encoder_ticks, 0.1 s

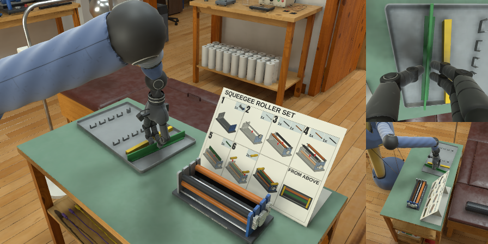R joints -1 114 -17 117 -59 15 68, 516 -663 841, 5 5 -100, 65 76 7, 12, tips 0 -18 176, 15 17 178, -15 17 178. Torso joints 557. Base. Camera -484 -975 1548, 84 18 -51, 20 -98 -1
2034,3345,1854,3377,1376,2213,2825,12,0,-18,176,15,17,178,-15,17,178,557,0,0,2048

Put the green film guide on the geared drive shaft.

2034,3345,1854,3378,1376,2213,2825,4,0,-14,176,15,12,178,-15,12,178,557,0,0,2048
